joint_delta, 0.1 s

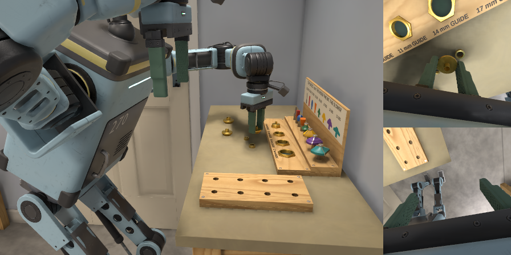R joints 153 59 -80 119 -54 114 -111, 349 -275 301, 1 -1 -100, 0 -100 1, 110. L joints 119 45 -88 112 91 -92 36, 470 193 59, 0 1 -100, -53 -85 -1, 32. Torso joints 384. Base. Camera 509 -751 396, -25 91 -33, 97 25 -4

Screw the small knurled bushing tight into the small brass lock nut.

R496502498503497497499500 L503504492466501505557468 T502 B500500500
